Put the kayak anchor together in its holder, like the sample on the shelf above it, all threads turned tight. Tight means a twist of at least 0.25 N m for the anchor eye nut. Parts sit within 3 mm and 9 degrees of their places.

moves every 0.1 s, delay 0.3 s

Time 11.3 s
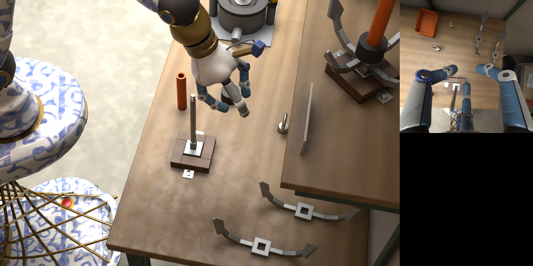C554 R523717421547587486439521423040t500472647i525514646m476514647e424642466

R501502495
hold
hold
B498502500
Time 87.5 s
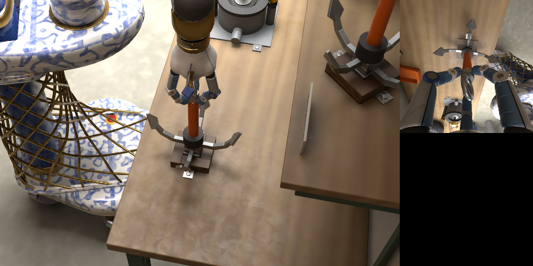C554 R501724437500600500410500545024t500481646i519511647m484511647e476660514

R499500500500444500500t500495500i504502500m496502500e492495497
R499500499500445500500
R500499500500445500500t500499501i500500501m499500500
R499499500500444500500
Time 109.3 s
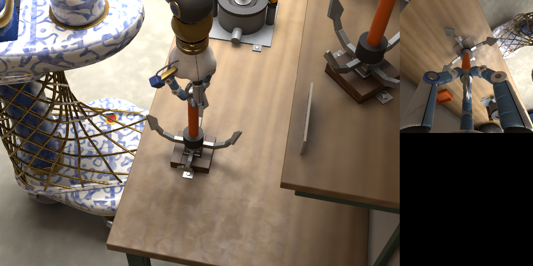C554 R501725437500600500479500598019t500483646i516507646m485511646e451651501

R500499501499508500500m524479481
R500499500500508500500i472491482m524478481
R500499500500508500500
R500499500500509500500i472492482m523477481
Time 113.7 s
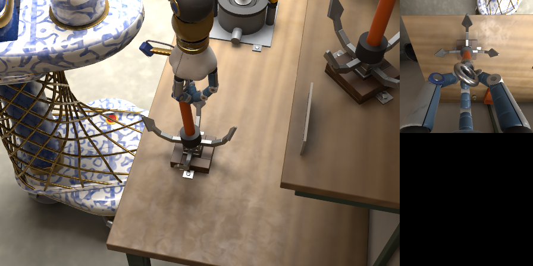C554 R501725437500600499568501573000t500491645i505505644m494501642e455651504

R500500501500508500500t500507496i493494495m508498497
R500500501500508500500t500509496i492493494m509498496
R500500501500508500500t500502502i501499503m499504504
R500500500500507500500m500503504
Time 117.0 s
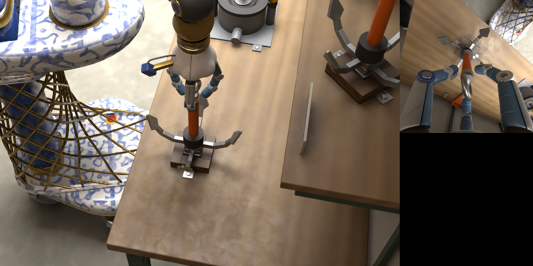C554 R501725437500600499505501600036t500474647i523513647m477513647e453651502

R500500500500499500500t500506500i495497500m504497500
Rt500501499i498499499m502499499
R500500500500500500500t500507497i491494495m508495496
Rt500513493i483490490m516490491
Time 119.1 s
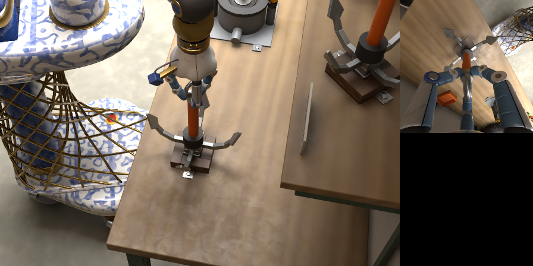C554 R501725437499600499486501599019t500484646i517507646m486511646e452651502

R500499501500505500500i469490481m521478483
R500499501500504500500
R500499500500503499500i470492482m522477482
R501499500500503499500
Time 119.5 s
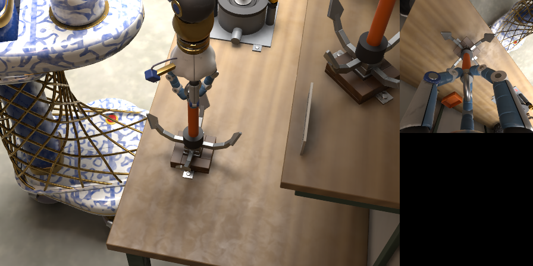C554 R501725437499600499496501600019t500484646i516506646m486512646e453651502

R501499501500503500500i470494482m521476482
R500499501500504500500
R500499500500506500500i470495482m521475481
R500499500500507500500
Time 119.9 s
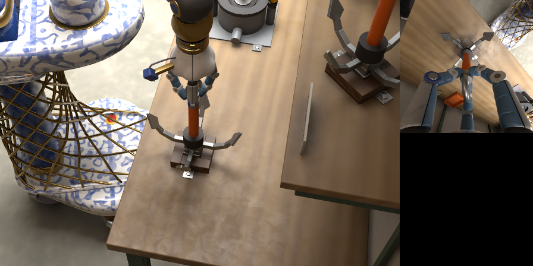C554 R501725437500600499500501600019t500484646i516505646m486513646e453651502

R501499501500505500500
R500499501500504500500t501520489i469495481m526482481
R500499500500504500500
R501499500500503500500t501511494i470492481m527495485
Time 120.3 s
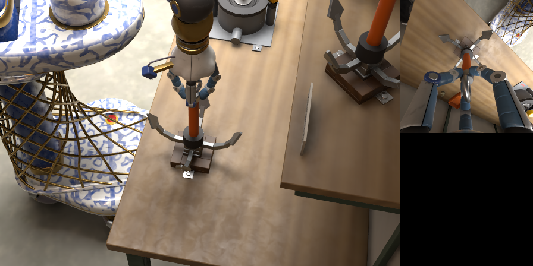C554 R501725437500600499508501600018t500485645i516505646m482507646e453651502

R501500500500503500500t500508496i489485490m520500490
R501500501500504500500t500489507i517499510m497513507
Rt500492507i515498511m500512507
Rt500496505i513498509m501511505
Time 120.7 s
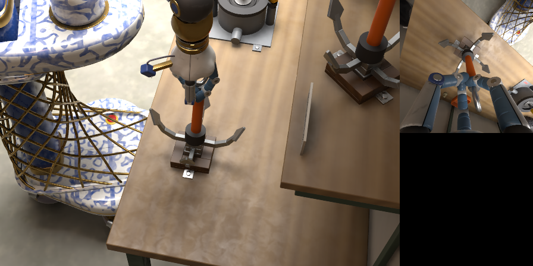C554 R501725436500600499513501599000t500497640i493507636m490495640e453651502

Rt500502502i506500504m501505502
Rt500493500i511506502m495504501
Rt500485500i517510500m488508500
Rt500485500i519511500m486509500
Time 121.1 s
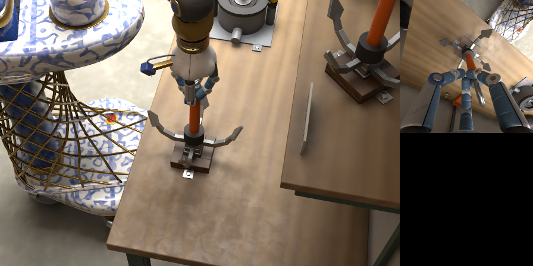C554 R501725437500600499515501599004t500491646i508504646m489506646e453651503

Ri513508499m488508499
Ri503502500
Ri497499500m500501500
Rm503498501
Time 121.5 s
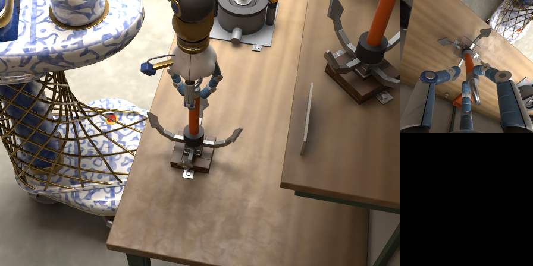C554 R501725437500600499515501599033t500477647i523513646m478512646e453651502

hold
Rm503498500
hold
hold
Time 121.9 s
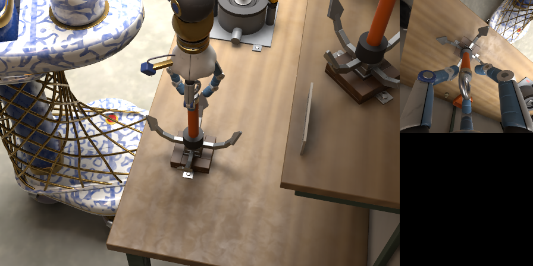C554 R501725437500600499515501599036t500475647i523513646m476514647e453651503

Rt500498500i501500500m499500500
hold
R500500500500497500500
R500499500500485500500
R499499500500473500500t500504500i498499500m503499500
R499500500500467500500t500505500i496498500m504498500
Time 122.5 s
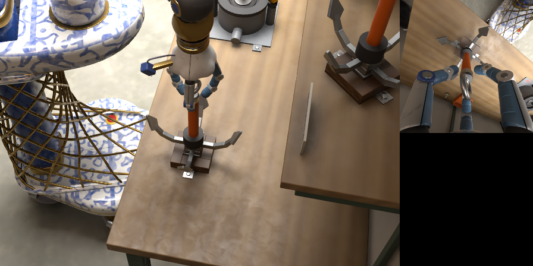C554 R501725437500600499515501599036t500474647i523513646m477513646e453651502

R499500500500470500500t500505500m504498500
R500500500500482500500t500505500i496498500m504498500
Rt500505500i496498500m504498500
Rt500505500i496498500m504498500
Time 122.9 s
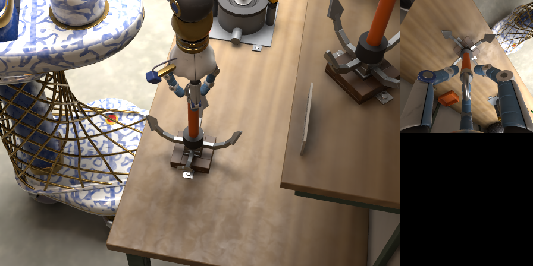C554 R501725437500600499475501597031t500477647i521512646m480512647e451651501

Rt500501500i496498500m504497500
Ri499499500m500500499
Rt500509496i491495496m510494495
Rt500518491i481489489m520488488
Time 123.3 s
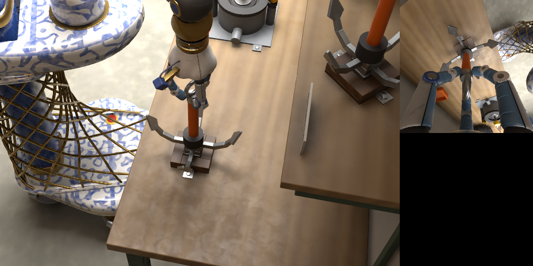C554 R501725437500600499466501594023t500481647i517510646m483510647e451651501

Rt500524486i473485481m528484481
Rt500517491i481489488m519488488
Rt500516492i482490489m518488489
hold
R500499501500503500500
R500499501500507500500
R500499501500508500500
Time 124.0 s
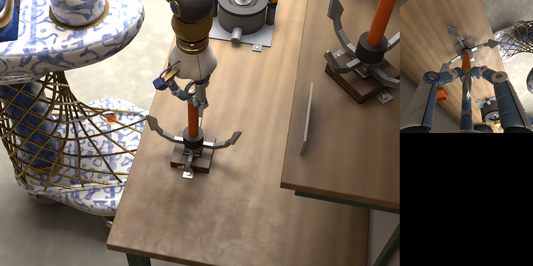C554 R501725437500600499466501594019t500483646i516509646m485509646e451651501

R500499500500508500500t500518491i478489487m520486487
R499499500500509500500t500520489i475488484m522484484
R499499500500509500500t500522488i473487482m524482482
R500499500500508500500i472488482
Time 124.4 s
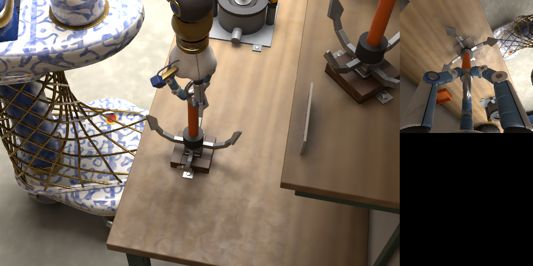C554 R501725437500600499476501597019t500483646i517508646m486510646e451651502

R500499500500508500500m523481483
R499499501500509500500m522481483
R499499501500508500500
R500499501500506500500i471491482m521479483
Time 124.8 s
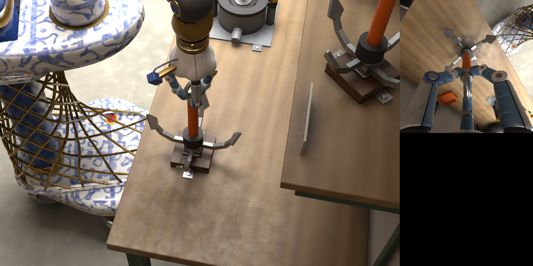C554 R501725437500600499488501599019t500483646i517506646m487511646e452651502

R500499500500504500500
R500499500500503500500i471493483m521477483
R500499500500503500500
R500499501500503500500i471494483m521476482
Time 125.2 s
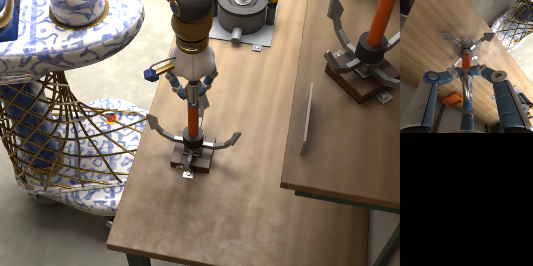C554 R501725437500600499497501600019t500483646i516505645m487512646e452651502

R500499501500504500500
R501499500500506500500
R501499500500507500500i471495483m520474481
R500499500500506500500
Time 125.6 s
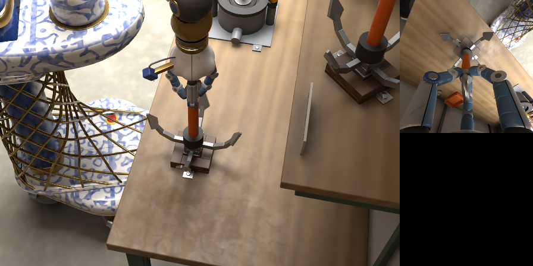C554 R501725437500600499501501600019t500483646i516505645m486512646e452651502

R500499500500504500500i471497483m520473481
R500499500500503500500
R500499500500504500500
R500499501500504500500t501522488i470498483m520472480
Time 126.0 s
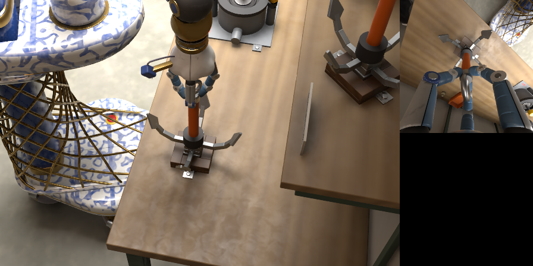C554 R501725437500600499509501600019t500483646i516505645m486513646e452651502

R501499501500503501500t501520489m524478481
R501499501500503500500t501513493i470493482m526494486
R501500500500503500500t500508496i492486492m521502491
R500500500500503500500t500508496i500488498m522501490
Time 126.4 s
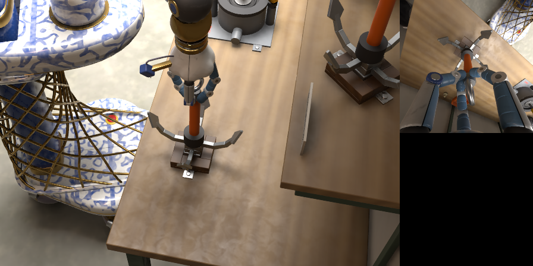C554 R501724437500600499513501599001t500497639i499509639m489492639e453651503

R500500500500503500500t500492507i518499513m501513507
R500500500500503500500t500495506i517499512
R500500500500503500500t500498505i515499511m503511505
R501500501500505500500t500503502i507498506m507506502
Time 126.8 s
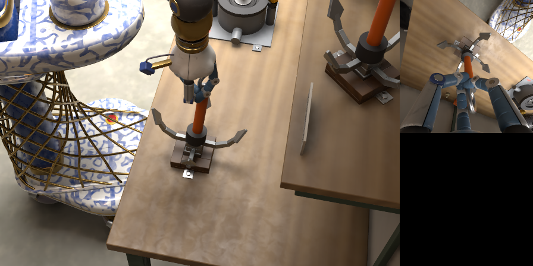C554 R501724437500600499518501598001t500497641i492506636m489493642e453651503

R501500501500507500500i504501502m506500500
R500500501500508500500m506498499
R500500500500508500500t500507496i496497497m505497496
R500500500500508500500m505497496
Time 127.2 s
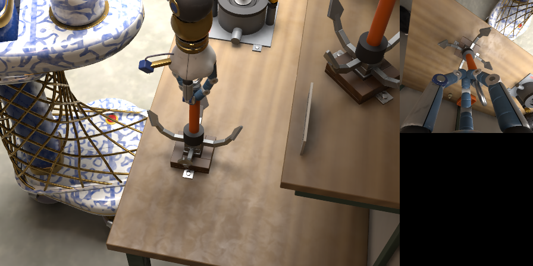C554 R501724437500600499525501597000t500493648i507504647m492504648e453651503

R500500500500508500500t500506497i494497498
R501500501500508500500t500506497
R501500501500508500500t500506498
R501500500500508500500
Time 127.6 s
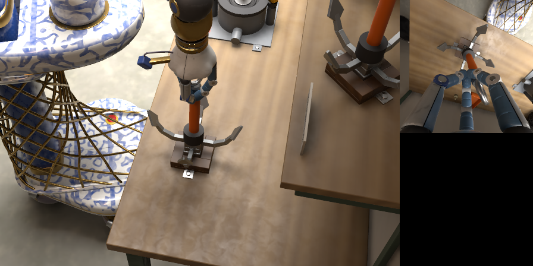C554 R501724437500600499535501594000t500494647i507504646m493505647e453651503

R501500500500508500500
R501500501500508500500t500506497i495498497
R500500501500508500500
R500500500500508500500t500504497
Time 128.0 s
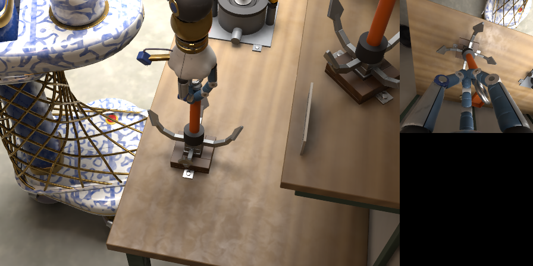C554 R501724437500600499546501589000t500494648i507504647m493505647e454651503

R501500500500508500500i496499498
R501500501500509500500
R501500501500509500500
R501500501500508500500
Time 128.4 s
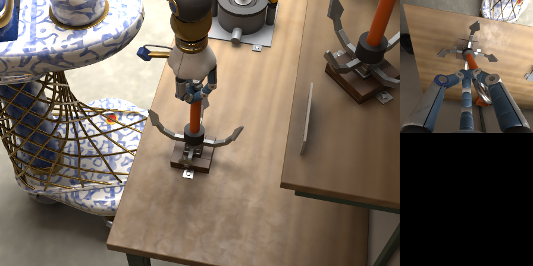C554 R500724437500600499556501583000t500494647i507504646m493505647e454651504

R501500501500508500500
R501500501500508500500
R501500500500508500500
R501500500500508500500
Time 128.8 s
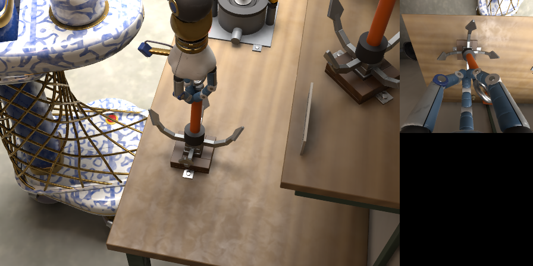C554 R500724437500600499568501574000t500493647i507503646m493504647e455651504

R501500501500508500500t500504497
R501500501500508500500i497500498
R501500501500508500500
R501500501500508500500t500504498m504498498
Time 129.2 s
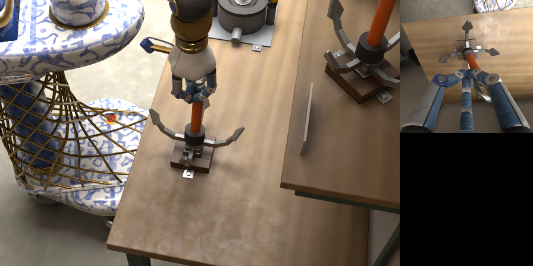C554 R500724437500600499576500565000t500493647i507503646m493504646e455651504

R501500501500508500500
R501500501500508500500i497501499
R501500500500508500500
R501500500500508500500
